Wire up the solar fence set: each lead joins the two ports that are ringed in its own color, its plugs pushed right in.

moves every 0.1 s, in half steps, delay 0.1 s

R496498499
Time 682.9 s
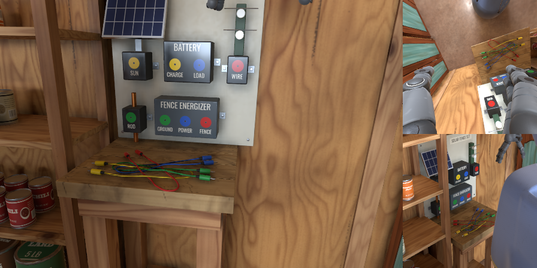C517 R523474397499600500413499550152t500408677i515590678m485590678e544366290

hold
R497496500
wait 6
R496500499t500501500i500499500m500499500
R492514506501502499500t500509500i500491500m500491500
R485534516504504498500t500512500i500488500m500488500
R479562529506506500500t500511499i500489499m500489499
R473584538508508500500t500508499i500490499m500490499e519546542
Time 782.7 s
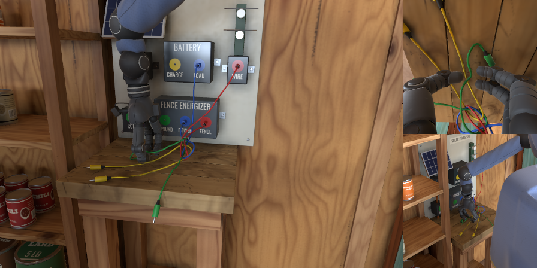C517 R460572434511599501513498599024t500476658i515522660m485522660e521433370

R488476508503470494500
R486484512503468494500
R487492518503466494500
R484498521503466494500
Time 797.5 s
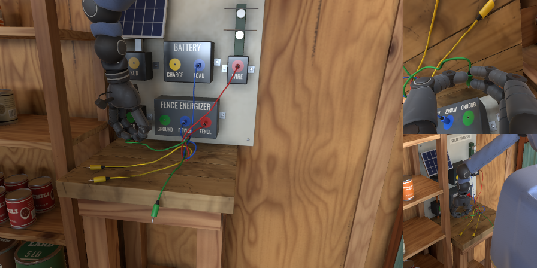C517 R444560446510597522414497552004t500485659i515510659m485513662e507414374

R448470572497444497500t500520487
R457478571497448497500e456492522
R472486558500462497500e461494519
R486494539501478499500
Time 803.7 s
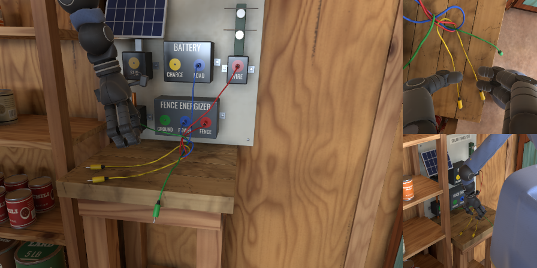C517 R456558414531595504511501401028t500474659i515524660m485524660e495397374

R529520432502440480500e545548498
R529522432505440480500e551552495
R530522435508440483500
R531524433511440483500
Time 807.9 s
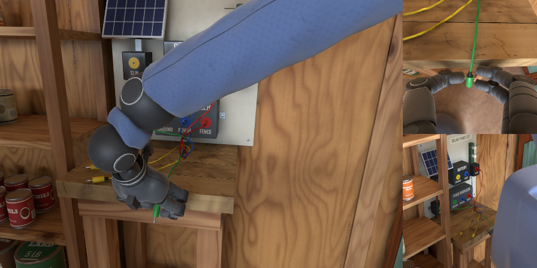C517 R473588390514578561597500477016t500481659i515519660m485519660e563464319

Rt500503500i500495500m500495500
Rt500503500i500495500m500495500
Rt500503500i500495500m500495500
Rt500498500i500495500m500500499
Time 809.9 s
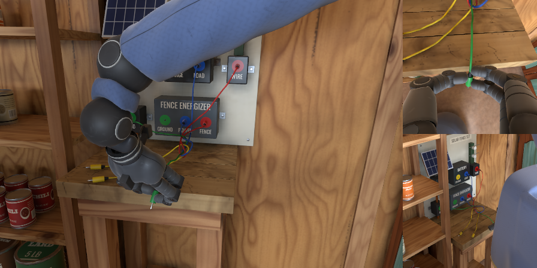C517 R472576390518580558595502468004t500485658i515511660m485513660e556455333

R495464509490532502500
R492466512490532502500
R491464513490534502500
R489458517487544505500e432434568
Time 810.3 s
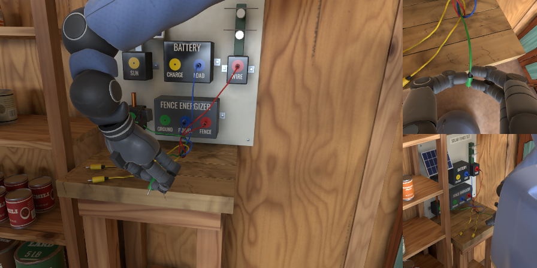C517 R471570392527584547585502447004t500485658i515511660m485513660e542443352

R484452526486556509500e418398569
R479448535485562513500e405364560
R475448542487564515500e407354543
R475452545487564518500e427382520
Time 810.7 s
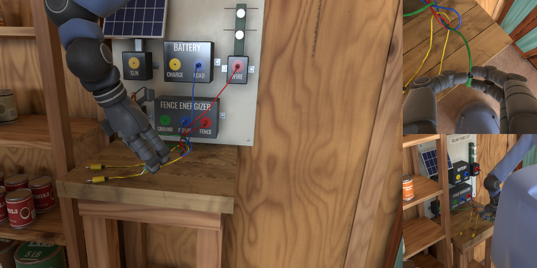C517 R468560398535590525555502417004t500485658i515511660m485513660e523418364

R478454548490564520500e467434500
R483458552494566522500e500480492
R486464554495566523500e516502488
R486470557498564523500e515502489
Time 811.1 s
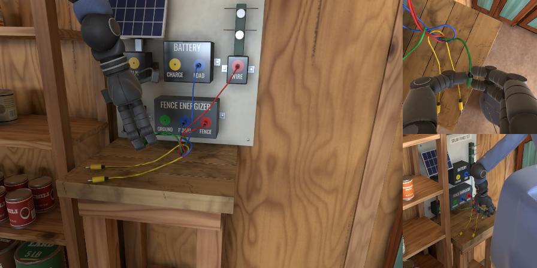C517 R464552409528596504510502400004t500485658i515511660m485513660e519409364

R486474557501562523500e507488490
R489476560504562520500e512498490
R493480561507562520500e528524487
R497488560509564519500e539538484
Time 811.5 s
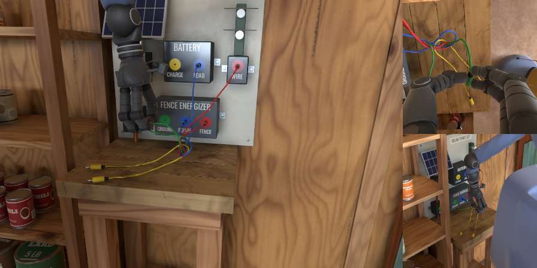C517 R461548422513599496463501407004t500485658i515511660m485513660e522409362

R500494559512564519500e539542484
R499498561515562516500
R500500559516562515500
R500504559518562513500
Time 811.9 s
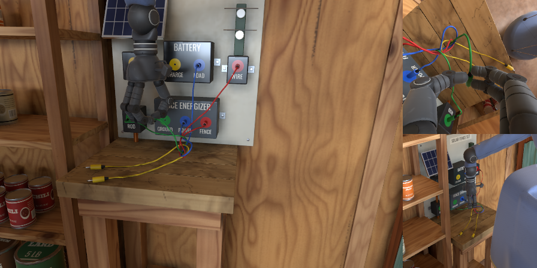C517 R461547435500600503424501435004t500485658i515511660m485513660e529418359

R503512557519562512500
R504520555522562509500
R505524554523564507500
R505526548523560505500
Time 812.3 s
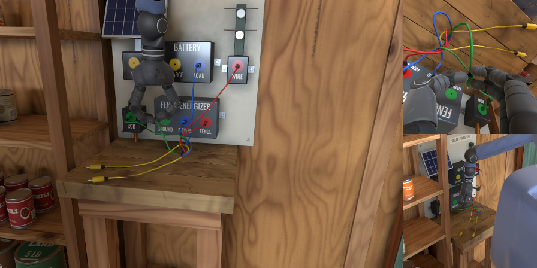C517 R463551448497598517403501477004t500485658i515511660m485513660e534429357

R503524544521554500500
R500520535515540498500
R500514527510524498500
R501506514507512498500
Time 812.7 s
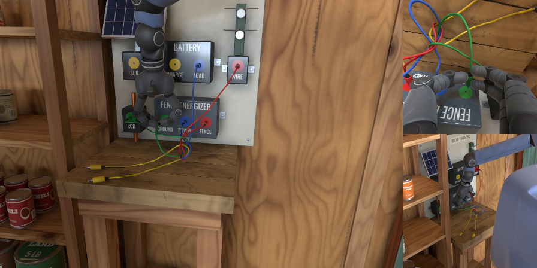C517 R464556456503596527400501508004t500485658i515511660m485513660e532436360

hold
R497498497
hold
hold
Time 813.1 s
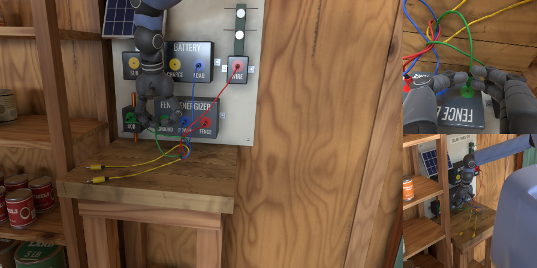C517 R464556457504596529400501510004t500485658i515511660m485513660e533436360

hold
hold
R499498499
hold
R497498500
R497498500
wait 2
R499494504497500500500
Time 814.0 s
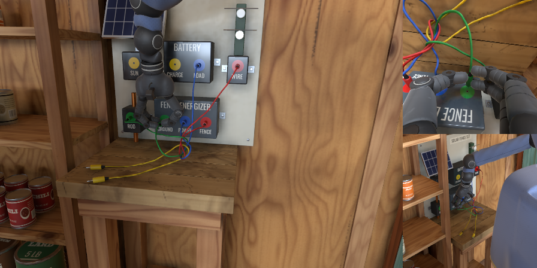C517 R464557457504596529400502509004t500485658i515511660m485513660e533436360

R500494508496500502500
R499496510
R499498510
R499496510
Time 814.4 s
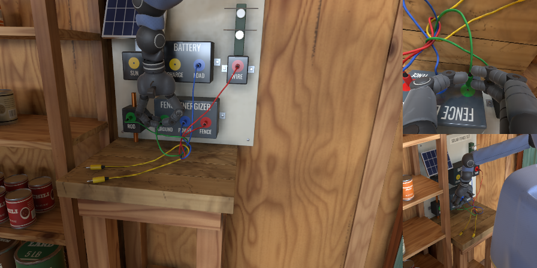C517 R465556459503596527400501509004t500485658i515511660m485513660e531436361

R499496510
R499496510
R498498511
R499496513
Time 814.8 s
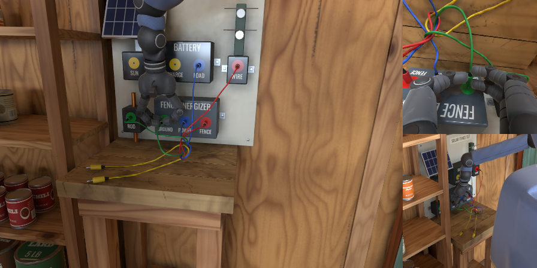C517 R465556461503596527400501509004t500485658i515511660m485513661e530437362

R499496513
R499496513
R501496514
R501496517
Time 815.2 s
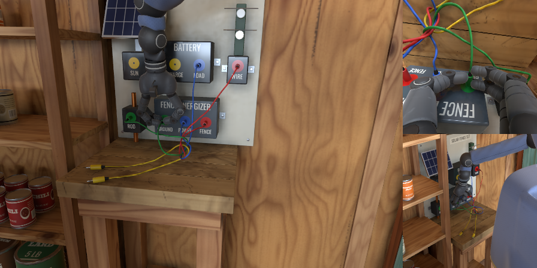C517 R465556463503596527400501509004t500485658i515511660m485513661e530437363

R501496520
R499496518
R501494517
R501496514
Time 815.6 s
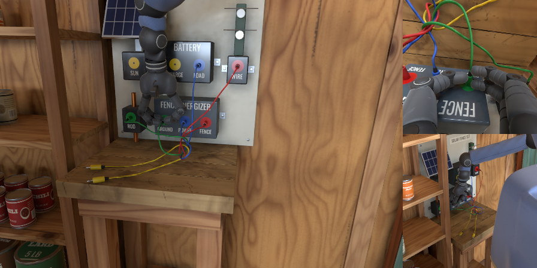C517 R465556464503596527400501509004t500485658i515511660m485513661e529438364

R499496510
R499496504
R499496499
R497496497
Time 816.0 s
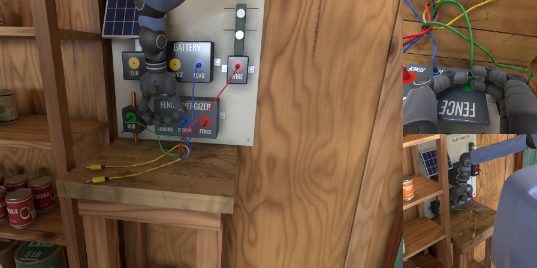C517 R465556464503596527400501509004t500485658i515511660m485513661e529438363

R497496497
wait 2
R497496500t500517489
Rt500509494i500495496m500493495
Rt500497499i500506499m500504498
Rt500492500i500511500m500509499
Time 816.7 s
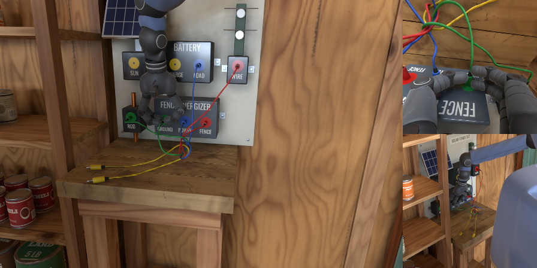C517 R465556464503596527400501509006t500484658i515512660m485513660e530437363

R497496500t500491501i500511501m500510500
Rt500493501m500507501
R499498499501500499500t500498500i500503500m500502500
R499494499
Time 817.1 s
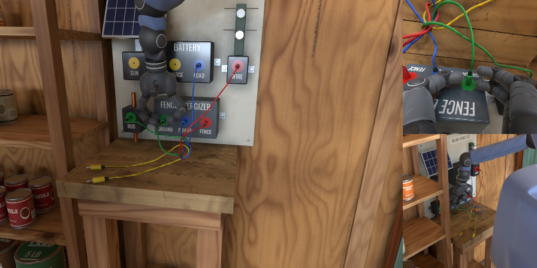C517 R465556464504596527400501509024t500476658i515523660m485522660e530437363

R497478492500498500500i500499500
R495462482500492500500
R492454458499470501500
R487458437499448501500
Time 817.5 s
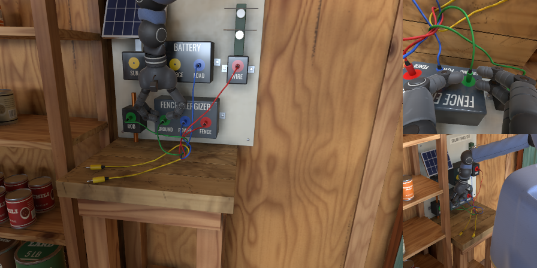C517 R465550459501596528400501500023t500476658i515522660m485522660e533433359

R477478427497436503500e546482450
R458500430497432503500e532494465
R443512438496430502500e515500484
R435516444494430503500e503504497
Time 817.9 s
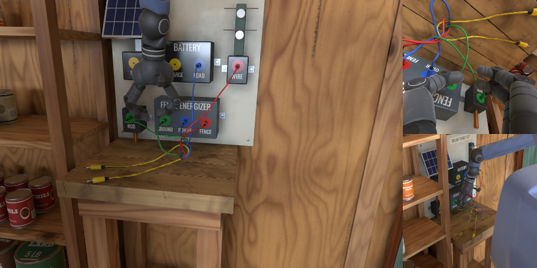C517 R457548445487596524412500453023t500476658i515522660m485522660e540430351

R428516448494430503500e492504509
R427518450496430502500e482502519
R427520452496430502500e474504528
R428522454494430500500e465500536
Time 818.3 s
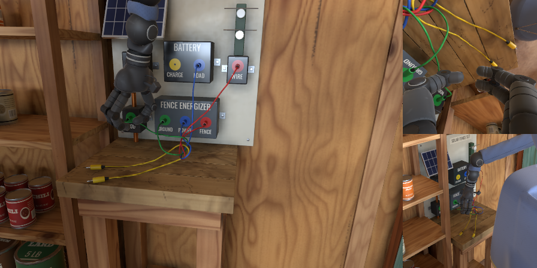C517 R442552434477597511447497415023t500476658i515522660m485522660e537430355

R429528457494430500500e454502545
R434536459494432500500e453506546
R451548471494436500500e447512549
R469560483496440499500e444514549
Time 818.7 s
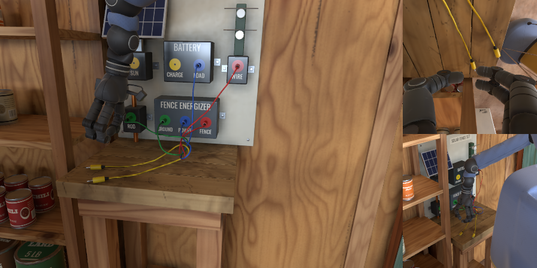C517 R429561425475597495495494400023t500476658i515522660m485522660e526430365

R485550492497456500500
R494532497499472499500
R499514499500486500500
R497502500500496500500
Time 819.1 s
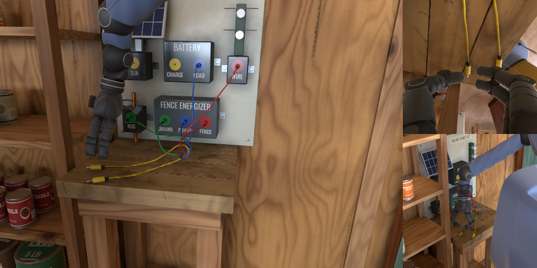C517 R427569424477597488519492402023t500476658i515522660m485522660e519432370

hold
hold
R496506499
R494516500
